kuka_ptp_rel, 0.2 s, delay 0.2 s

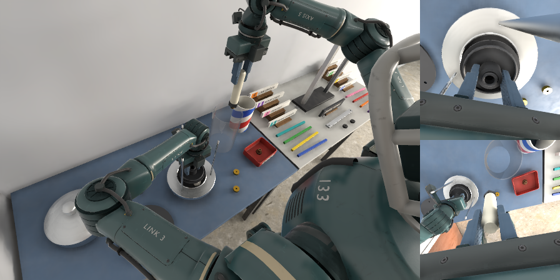R joints 114 22 -91 79 -69 101 -120, 486 -85 420, 0 0 -100, -1 -100 0, 25. L joints 77 28 -96 96 -104 79 -109, 445 85 107, 1 0 -100, 1 -100 0, 35. Torso joints 406. Base. Camera 122 315 766, 47 -43 -77, -56 -82 11

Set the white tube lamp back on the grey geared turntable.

R: GRIP(14.8)
L: GRIP(53.4)
